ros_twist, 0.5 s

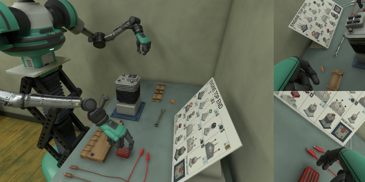R 540 -247 54, 2 0 -100, 100 -2 2, 73, tips 15 3 124, 24 91 126, 7 91 125, -10 40 66, -21 39 60. L 491 310 278, -1 2 -100, -77 64 2, 10, tips 18 -29 106, 18 -64 108, 7 -44 74, -10 -40 66, -21 -39 59. Base. Camera 747 -676 582, -25 83 -49, 96 28 -1

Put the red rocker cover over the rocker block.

right_twist: {linear: {x: 0.030, y: 0.004, z: -0.065}, angular: {x: 0.00, y: 0.00, z: 0.00}}
right_gripper: {position: 0.073}
right_thumb: {thumb_x: 0.000, thumb_y: 0.000, thumb_z: 0.000}
right_index: {index_x: 0.000, index_y: 0.000, index_z: 0.000}
right_middle: {middle_x: 0.000, middle_y: 0.000, middle_z: 0.000}
right_ring: {ring_x: 0.000, ring_y: 0.000, ring_z: 0.000}
right_little: {little_x: 0.000, little_y: 0.000, little_z: 0.000}
left_twist: {linear: {x: 0.000, y: 0.000, z: 0.000}, angular: {x: 0.00, y: 0.00, z: 0.00}}
left_gripper: {position: 0.010}
left_thumb: {thumb_x: 0.000, thumb_y: 0.000, thumb_z: 0.000}
left_index: {index_x: 0.000, index_y: 0.000, index_z: 0.000}
left_middle: {middle_x: 0.000, middle_y: 0.000, middle_z: 0.000}
left_ring: {ring_x: 0.000, ring_y: 0.000, ring_z: 0.000}
left_little: {little_x: 0.000, little_y: 0.000, little_z: 0.000}
cmd_vel: {linear: {x: 0.000, y: 0.000}, angular: {z: 0.000}}
